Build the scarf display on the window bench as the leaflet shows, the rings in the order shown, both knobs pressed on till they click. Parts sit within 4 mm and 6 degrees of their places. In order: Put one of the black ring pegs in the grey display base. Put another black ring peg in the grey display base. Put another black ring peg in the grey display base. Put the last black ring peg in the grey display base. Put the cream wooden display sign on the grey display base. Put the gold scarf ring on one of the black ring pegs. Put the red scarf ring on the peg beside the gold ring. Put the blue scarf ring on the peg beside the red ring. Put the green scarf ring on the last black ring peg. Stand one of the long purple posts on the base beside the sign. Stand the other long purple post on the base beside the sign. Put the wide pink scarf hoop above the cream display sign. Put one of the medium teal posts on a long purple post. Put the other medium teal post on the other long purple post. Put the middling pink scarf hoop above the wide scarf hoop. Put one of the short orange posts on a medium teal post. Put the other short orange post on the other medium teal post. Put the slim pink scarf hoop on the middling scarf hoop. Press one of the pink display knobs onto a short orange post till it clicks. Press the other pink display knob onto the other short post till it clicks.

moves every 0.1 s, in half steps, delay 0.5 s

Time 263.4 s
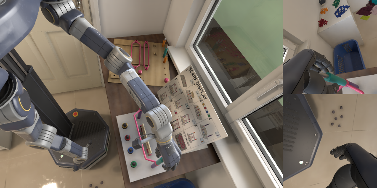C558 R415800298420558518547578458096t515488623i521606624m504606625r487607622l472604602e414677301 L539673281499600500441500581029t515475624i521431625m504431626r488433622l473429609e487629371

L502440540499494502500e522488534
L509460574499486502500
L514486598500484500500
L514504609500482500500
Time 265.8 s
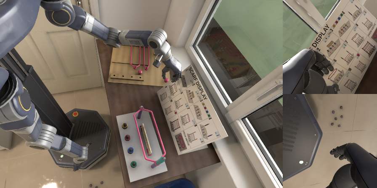C558 R415800298420558518547578458096t515488623i521606624m504606625r487607622l472604602e414677301 L554667384500600499403500523031t515476624i521430626m504430626r488430622l473428609e475653433

L514514604500478500500
L514514604503478499500
L514514604503478499500
L514514604500478500500
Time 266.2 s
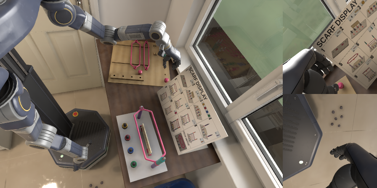C558 R415800298420558518547578458096t515488623i521606624m504606625r487607622l472604602e414677302 L558671411500600499400500503031t515476624i521430626m504430626r488430622l473428609e467655441

L514512604500480500500e501482522
L513514606501480498500e502478525
L514514604503480499500
L514516604503482499500
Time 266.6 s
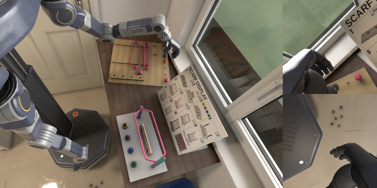C558 R415800298420558518547578458096t515488623i521606624m504606625r487607622l472604602e414677302 L561674432500600499401500488031t515476624i521430626m504430626r488430622l473428609e465655444

L513524600501482498500
L511534590501484498500
L507544555501488498500
L503548523503494499500
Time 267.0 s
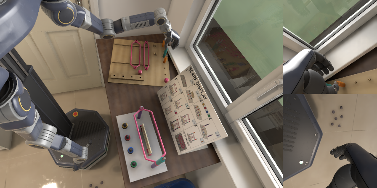C558 R415800298420558517547578458096t515488623i521606624m504606625r487607622l472604602e414677301 L565678459500600499405499470031t515476624i521430626m504430626r488430622l473428609e466650449

L500532504
hold
L497498497500498500500
hold
